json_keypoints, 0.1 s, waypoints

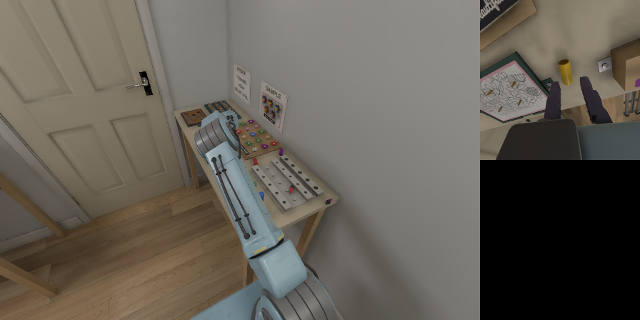R 702 -137 27, 0 -1 -100, -97 23 0, 29. Camera 15 147 664, 67 -34 -66, -45 -89 0
{"arm": {"points": [701.6, -136.8, 146.5, 725.6, -142.9, 26.6, 678.2, -131.9, 26.4]}}

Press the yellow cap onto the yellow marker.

{"arm": {"points": [702.0, -137.4, 143.8, 726.2, -143.6, 23.9, 678.8, -132.5, 23.7]}}
